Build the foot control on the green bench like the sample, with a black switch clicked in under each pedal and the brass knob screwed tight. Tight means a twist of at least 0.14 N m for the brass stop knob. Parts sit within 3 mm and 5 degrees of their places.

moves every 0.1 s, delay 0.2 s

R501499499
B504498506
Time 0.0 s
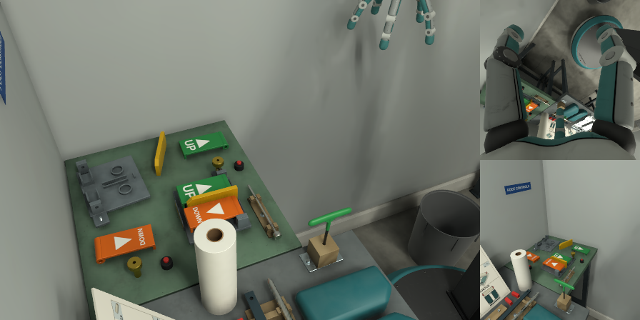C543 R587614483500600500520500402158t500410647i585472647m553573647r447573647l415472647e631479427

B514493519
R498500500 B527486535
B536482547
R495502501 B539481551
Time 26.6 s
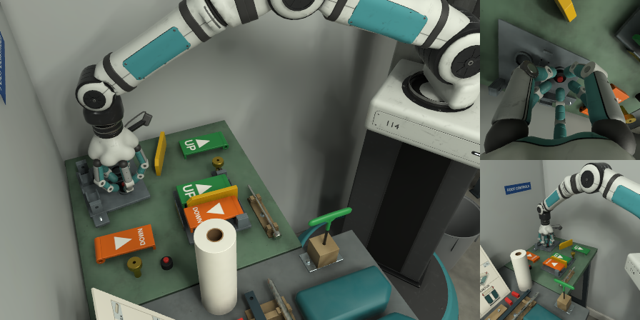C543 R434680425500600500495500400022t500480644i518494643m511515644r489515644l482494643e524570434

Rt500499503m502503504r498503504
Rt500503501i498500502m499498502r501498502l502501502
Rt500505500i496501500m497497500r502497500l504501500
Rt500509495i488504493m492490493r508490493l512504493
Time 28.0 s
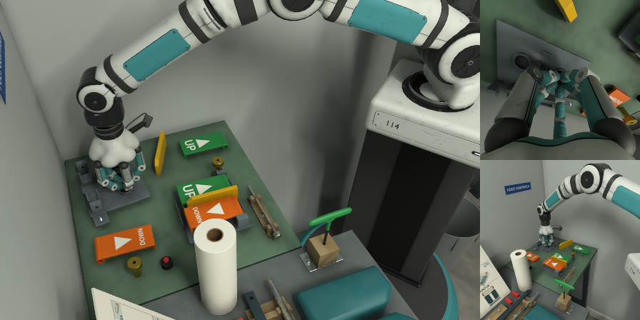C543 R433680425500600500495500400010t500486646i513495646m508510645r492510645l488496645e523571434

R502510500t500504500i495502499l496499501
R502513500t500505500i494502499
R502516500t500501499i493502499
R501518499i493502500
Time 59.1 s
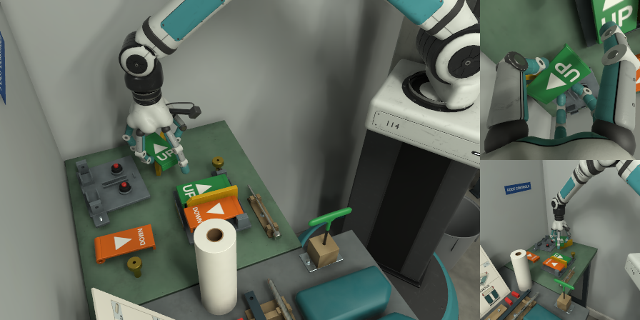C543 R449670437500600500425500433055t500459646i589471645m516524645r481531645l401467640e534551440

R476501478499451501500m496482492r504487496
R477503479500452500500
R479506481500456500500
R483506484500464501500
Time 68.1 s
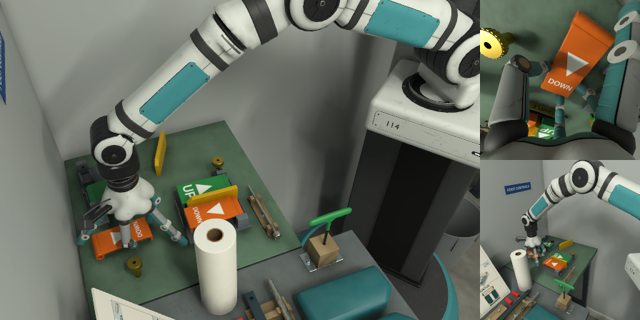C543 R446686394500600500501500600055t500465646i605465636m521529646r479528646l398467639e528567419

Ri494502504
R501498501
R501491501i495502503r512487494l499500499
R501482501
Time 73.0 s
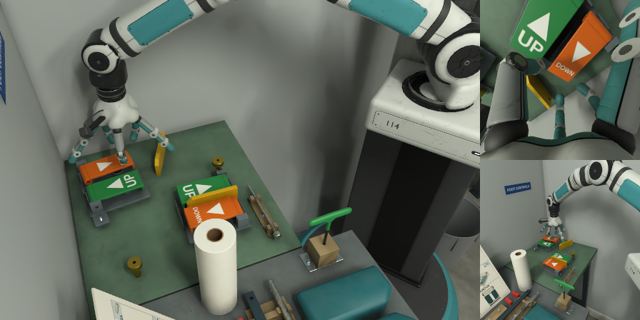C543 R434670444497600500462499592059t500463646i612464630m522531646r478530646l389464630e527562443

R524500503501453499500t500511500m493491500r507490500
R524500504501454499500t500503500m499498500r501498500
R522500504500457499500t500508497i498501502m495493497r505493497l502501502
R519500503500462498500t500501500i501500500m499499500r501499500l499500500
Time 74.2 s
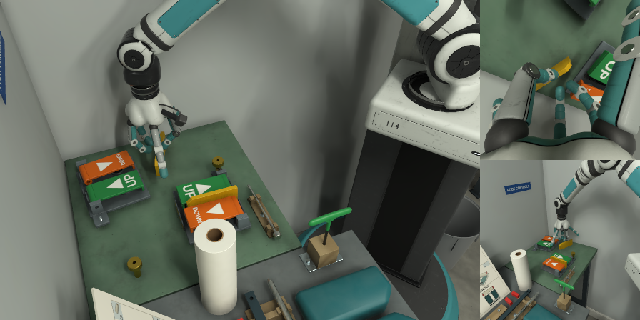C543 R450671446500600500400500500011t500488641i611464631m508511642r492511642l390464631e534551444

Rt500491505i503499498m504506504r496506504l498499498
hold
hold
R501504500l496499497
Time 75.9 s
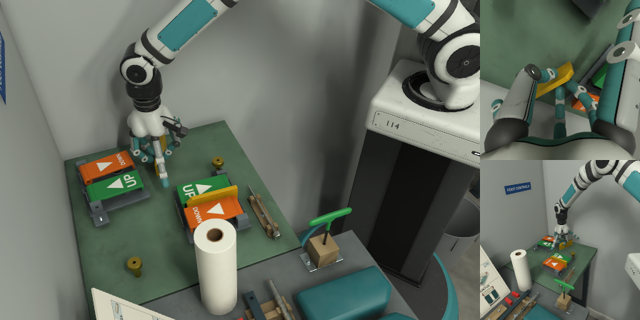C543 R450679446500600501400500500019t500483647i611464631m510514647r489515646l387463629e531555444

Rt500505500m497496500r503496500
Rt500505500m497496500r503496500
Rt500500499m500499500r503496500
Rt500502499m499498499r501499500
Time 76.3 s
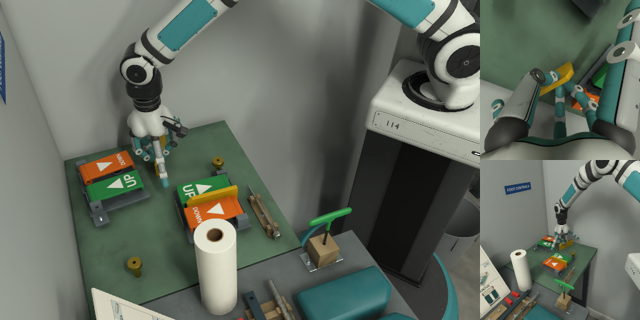C543 R450679446500600501400500500010t500488648i611464631m507511647r492511647l387463629e531555444

Rt500515491i499500500m492489492r507491493l503501503
Rt500526482i497501502m486481485r512483485l506502505
Rt500532474i495502504m482475477r516477478l506502505
Rt500531475i495502504l506502505
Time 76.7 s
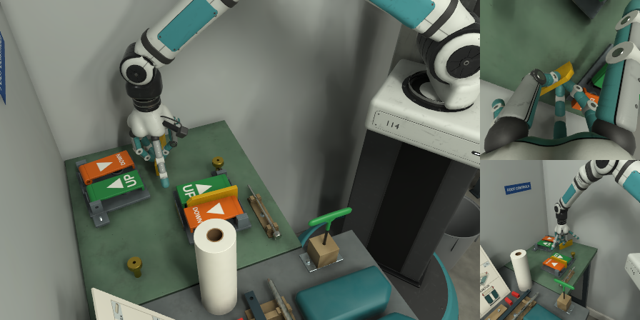C543 R450679446500600501400500500007t500489646i608465634m506510647r494510646l389464631e531555444

Ri497501503m484476479r515478480l506502505
Rt500530476i498500501l506502505
Rl506502504
Ri498501501l506502504
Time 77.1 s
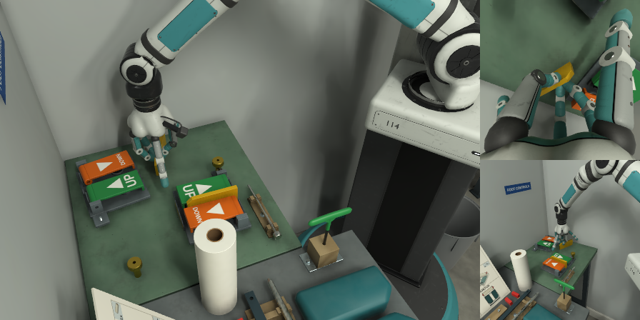C543 R450679446500600500400500500005t500490646i601467639m506509646r494509646l397466637e531555444

R502497500i496502503l506502504
R502490500i495502503l507502504
R501482500500499500500
R499473499500495501500
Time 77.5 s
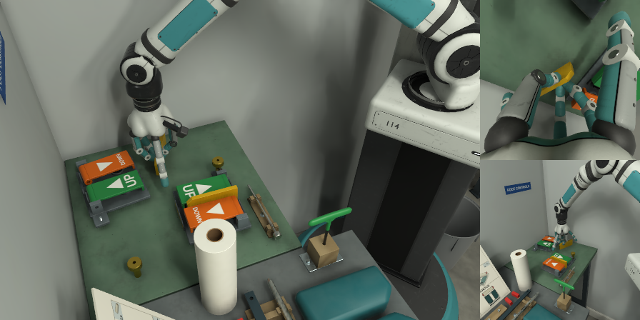C543 R450676446500600500400500499005t500490646i596469642m506509646r494509646l405469643e532554444

R497468497500488501500i498501501r515477480l503501501
R493473494500473501500i497501501m485475478l503501501
R489483492501458501500
R485491489501452502500i497501501l502501501
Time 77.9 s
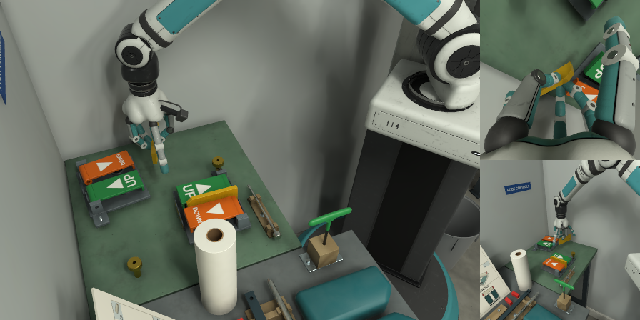C543 R448666445499600500403499477005t500490646i593470643m506509646r494509646l409470644e535549443

R484496487502451502500i497501501
R483498487502451503500
R483498487502451503500
R484499488503451503500
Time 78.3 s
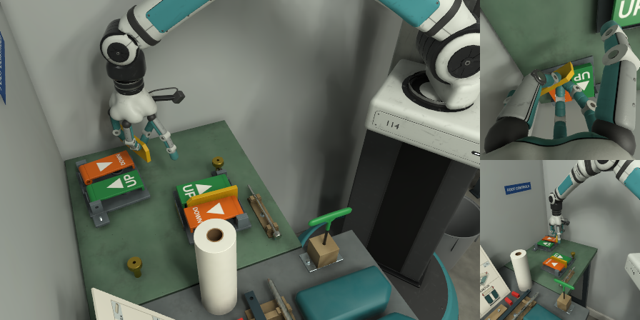C543 R440664439496600500444498417005t500490646i589471645m506509646r494509646l411471645e533552441

R484501488504451503500
R486504490504454502500
R489507491503460502500
R493506494502470502500
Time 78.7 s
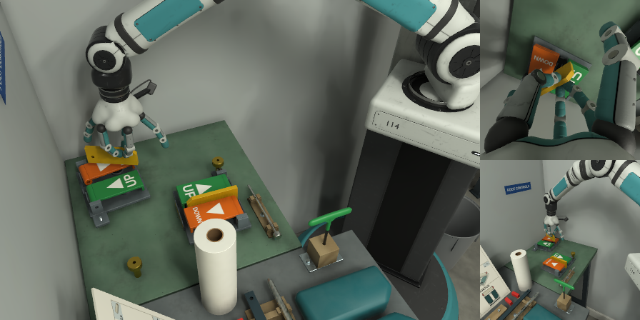C543 R433665434492600501515502401005t500490646i589471645m506509646r494509646l411471645e530558438

R496504497502480502500
R499501499501490502500
hold
hold
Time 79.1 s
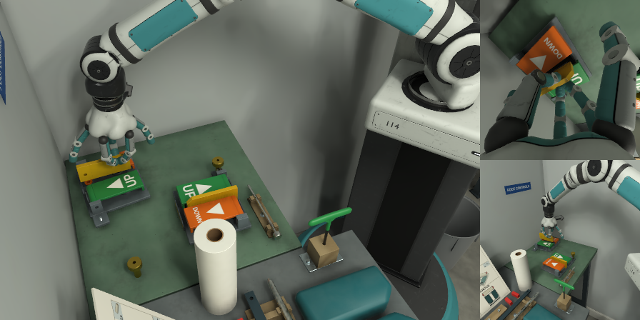C543 R430668432490599500546505412005t500490646i589471645m506509646r494509646l411471645e528560438

R501498500
R501498500
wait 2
R502504501500500503500m486475478r514477479
R503510501500499507500
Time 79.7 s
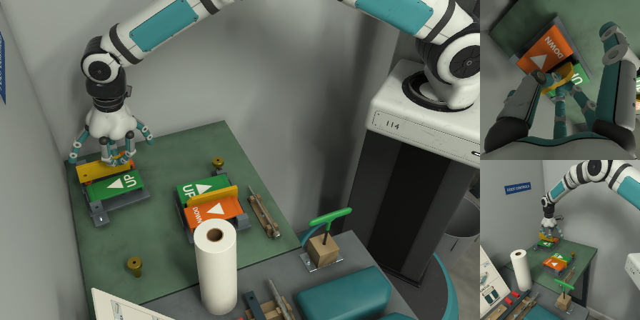C543 R430668432490599500546505411005t500490646i589471645m506509646r494509646l411471645e528560438

R503512501500499506500
R502511500500500504500
R501508500
R501504500
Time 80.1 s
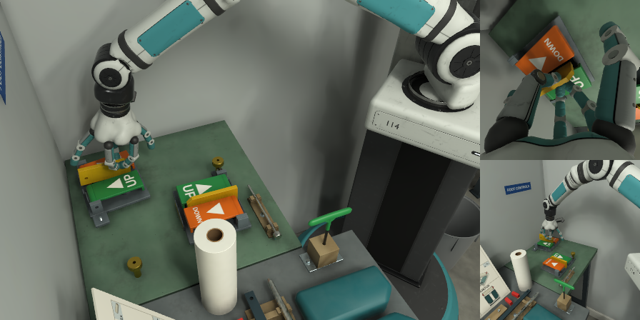C543 R431673432483598500546508412005t500490646i589471645m506509646r494509645l411471645e529559438

R502501500
hold
R502500499
R502501499
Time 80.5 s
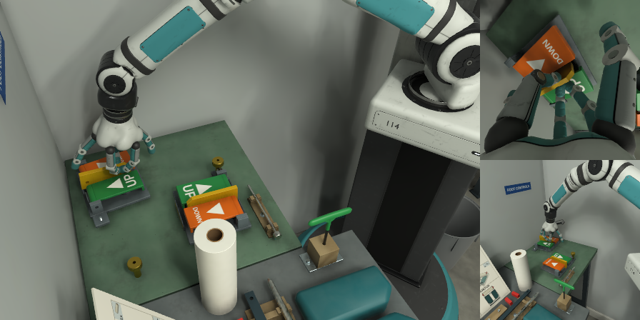C543 R431675432481598500546509412005t500490646i589471645m506509646r494509645l411471645e529559437

R503501499m487475479r513477480
R503501499
R502501500499500499500
R501498502498500497500
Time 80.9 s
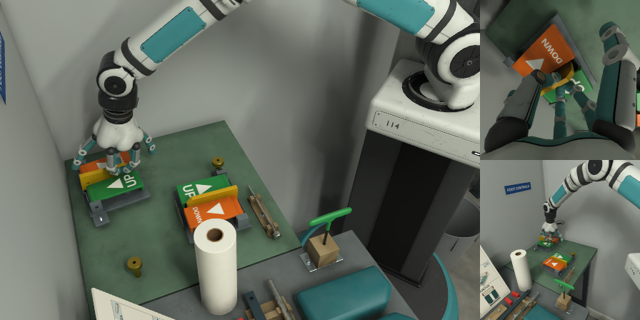C543 R431675432482598501546509412005t500490646i589471645m506509646r494509645l411471645e529559437

R501499503498500496500
R501499503499500495500
R501499502499500494500
R499500501499500494500
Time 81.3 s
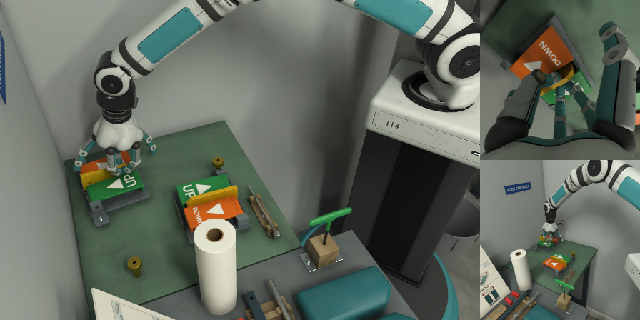C543 R431676432487599499546505411005t500490646i589471645m506509646r494509645l411471645e527562438

R498500500500500495500
R499500500501500495500
R500500500
hold
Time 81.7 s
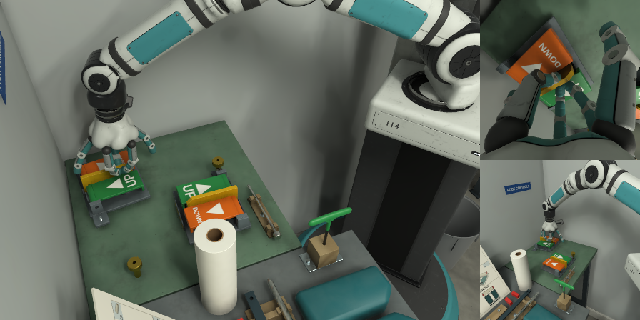C543 R430676432495600499546501411005t500490646i589471645m506509646r494509645l411471645e524568438

hold
Rt500524483m489480485r510481486
Rt500509495m496493496r504493496
Rt500499500m501500500r500501500
hold
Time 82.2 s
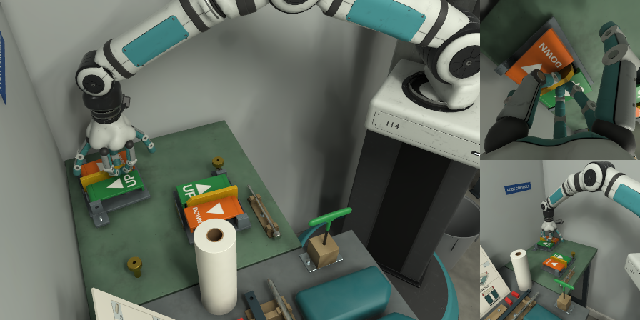C543 R430676432497600499546501411007t500489647i589471645m506510646r493510646l411471645e524569438

Rt500500499m500500499r500500499
Rt500500499m500500499r500500499
Rt500498499i502499499m502502499r498502499l498499499
Rt500493500i509497495m505506500r496505500l491497495
Rt500491500i513496493m506507500l487496492
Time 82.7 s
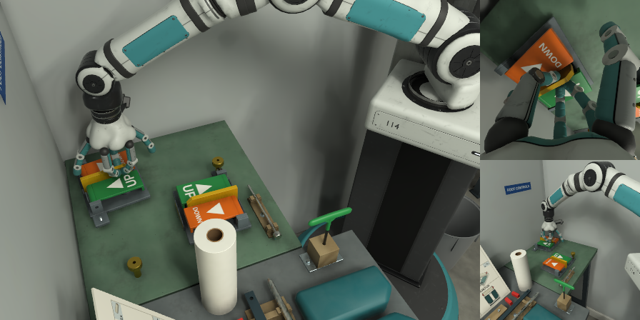C543 R430677432497600499546501411011t500486646i589471645m507511646r492511646l411471645e524569438

Rt500495501i517494489m504505501r497504501l487496492
R501497500i514495490m501502501l488496492
R501491500i509497493m500500501l491497494
R503484500i506498495l492497494
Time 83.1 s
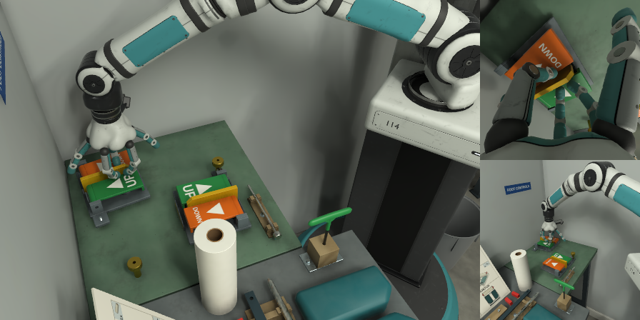C543 R430676433497600499546501411025t500479647i606465634m512517646r489516646l396466636e524569438

R511479498m500499500l495498495
R520479495
R523486494l497499497
R520495496l498499498
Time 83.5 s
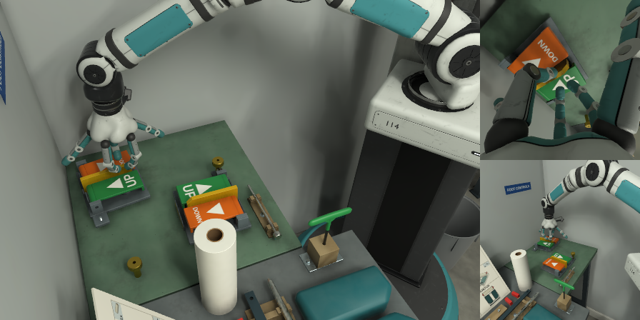C543 R434669431497600499546501411025t500479647i612464630m512517647r488516646l390464632e528561438

R512499498
Rl496499497
hold
Rl498500498
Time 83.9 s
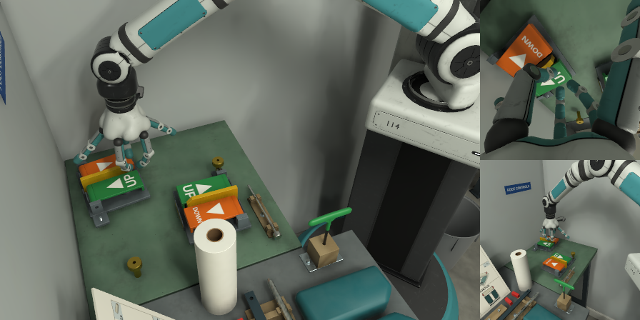C543 R440668430497600499546501411025t500479647i612463630m512517647r488516646l390464631e531556437

Rm500501500r499501501l499500499
Rt500485504m508512504r491512505
Rt500451505m528539505r471539506
Rt500428494i500500499m546563492r454563492
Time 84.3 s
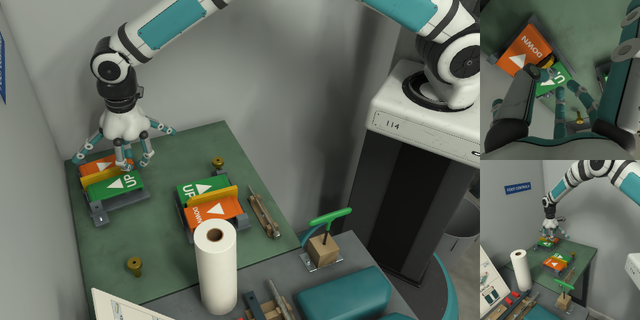C543 R440668430497600499546501411032t500476648i612463630m514519648r486519648l387464629e531556437

Rt500428480m546563480r455561481l500500499
Rt500451477m532544476r468544476
Rt500475483
Rt500491492
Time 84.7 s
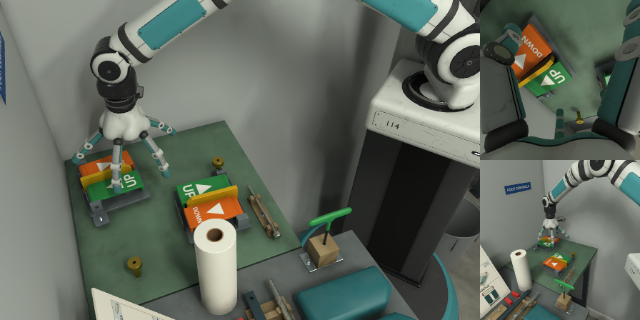C543 R440668430497600499546501411158t500392635i612464629m563588637r437587637l388464629e531556437

Rt500493494r498503496
Rt500495494
hold
R501499500500502500500t500503501i497501502m499498501r501498501l503501502
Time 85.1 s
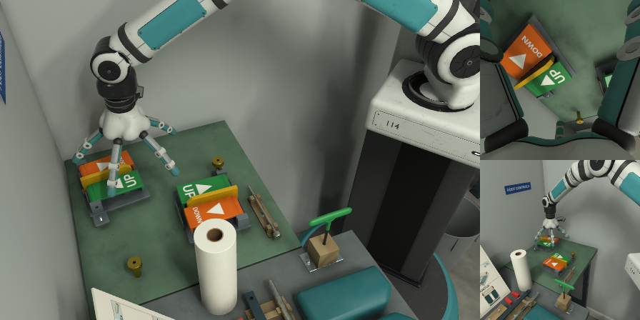C543 R440668430497600499546501411158t500383628i612464629m569595629r431595629l388464629e531556437

R498500500500508500500t500506505i493502504m496495504r503496503l507502504
R495502500500515500500t500508508i491503506m494492506r505493505l509503506
R491504500499526499500t500510509i490503507m494491507r506492506l510503507
R488506500499535499500t500511508i490503507m494491507r507491507l510503507
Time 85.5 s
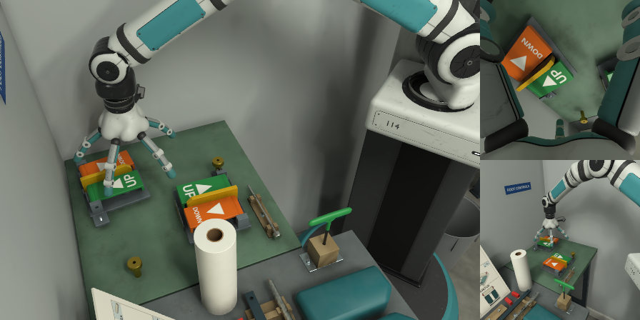C543 R438669430497600500535501406158t500389632i605466633m566591633r434590633l395466633e530558437

R486507500499542499500t500511508i490503507m494491508r507491508l507502505
R484508499500546499500t500505503i494502504m496495504r503497503l506502504
R483508499500547499500t500504503i495502504m497495504r502497503l505502504
R484508499500546500500t500499499i499500500m498498501r500499500l501500500
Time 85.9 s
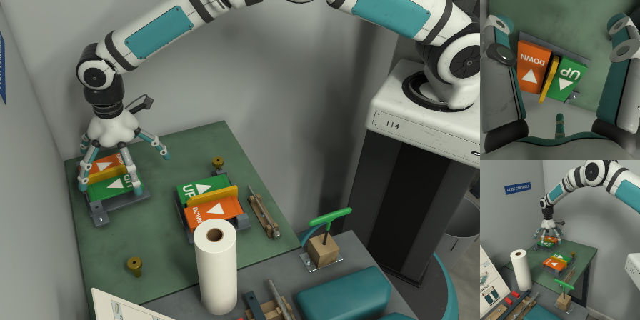C543 R431672430499600500474500404158t500401642i595469641m559581641r442581641l404469640e525567437

R485508500500545500500t500504502i493502503m495493504r504494504l506502503
R486509500500540500500t500501500i498501501m499499501r501499501l502501501
R490512500500528500500t500502501i497501502m498497502r502497502l504501502
R495515500500517500500t500508503i488504505m493490504r507490504l512504505
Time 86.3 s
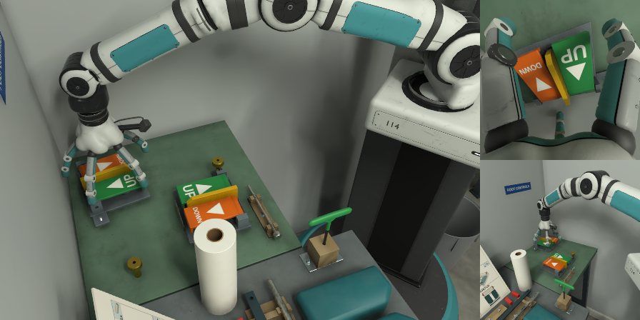C543 R424677429500600500419500441158t500403643i590471643m555576644r444577643l409470643e520580436

R499517500t500500501i501500500m501501499r500500501l499500500
R500517500t500501501i501500500m501501500r500500501l499500501
R501514500t500497499i507498497m504506497r497505498l494498498
R502511500500500500500
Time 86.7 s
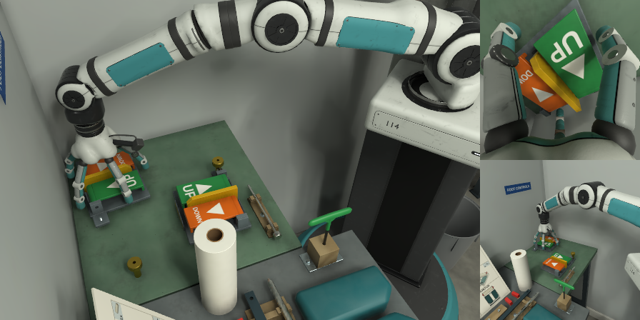C543 R422684429501600501411501454158t500406644i588472645m554574645r445575645l411471645e518588436

hold
R501500500t500505503i498501501m499499501r502497502l504501502
Rt500509503i494502503m497496503r504494503l508503503
Rt500512502i491503503m495493503r506491502l511504502
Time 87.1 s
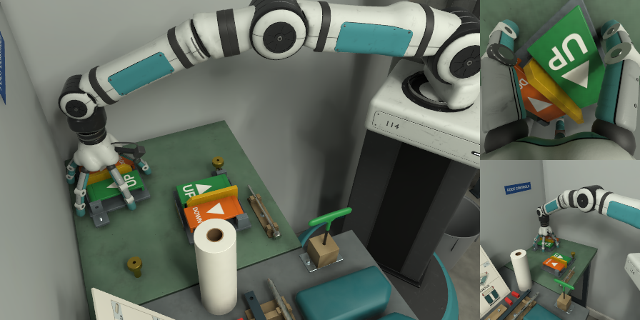C543 R422687429501600501411501454158t500406644i591471644m556577643r444577644l410471644e518590436

Ri490503502m494491502r507491501l511503501
Rt500503500i497501501m494492501r504495500l497499499
Rt500489498r504494501
R501498500500500500500t500491498i495501502m498498501r502497501l501500501
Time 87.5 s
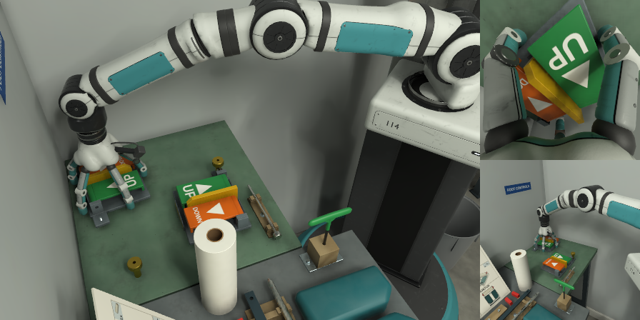C543 R422688429500600500411500454154t500415646i586473645m550569646r450569646l415473645e518590436

Rt500500501i485505504m494491503r507489503l517505505
Rt500512504i476508505m488483504r513482504l527508506
Rt500516505i470510505m484477504r517477503l532510505
hold
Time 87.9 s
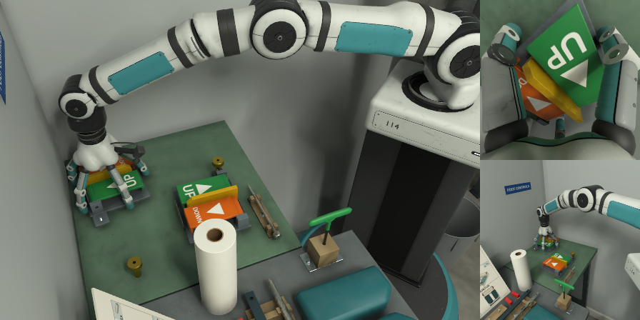C543 R422687429500600500411500454151t500413647i584473646m548566647r453566647l415473646e518590436

Rr514478503
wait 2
R506500502501496499500
R509500503501492499500
R513500504500488499500i470507505m489477503r513477502
